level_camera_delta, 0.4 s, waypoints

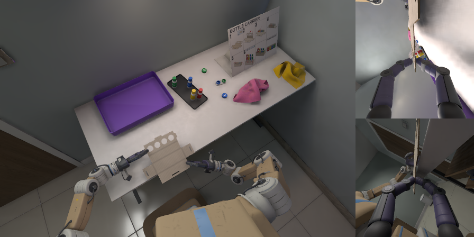R 75 973 233, -96 -26 5, -22 89 39, 0, tips 0 -5 145, 0 6 146. L -142 897 270, 83 11 54, -33 89 33, 7, tips 0 11 146, 0 -13 146. Base. Camera 963, 2 89 45, 100 -2 0

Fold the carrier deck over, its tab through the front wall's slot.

R500499500493497497500t500528481i500459469 L500499500507500506493t500494500i500505500 B500500500
